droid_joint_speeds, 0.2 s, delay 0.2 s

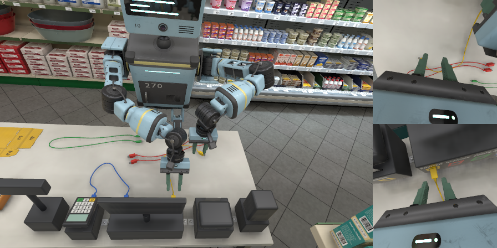R joints 112 -6 -99 57 66 -70 70, 646 74 937, 49 1 -87, 0 -100 0, 34. L joints 138 34 -118 99 109 -74 59, 506 179 1002, 0 -1 -100, 3 -100 1, 34. Torso joints 439. Base. Camera 1047 46 1665, -73 8 -68, 3 100 9

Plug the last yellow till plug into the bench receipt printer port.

[0.12, 0.18, 0.09, 0.67, -0.03, -0.30, 0.40, 0.69, 0.00, 0.00, 0.00, 0.00, 0.00, 0.00, 0.00, 0.69, 0.000, 0.000, 0.000, 0.00]
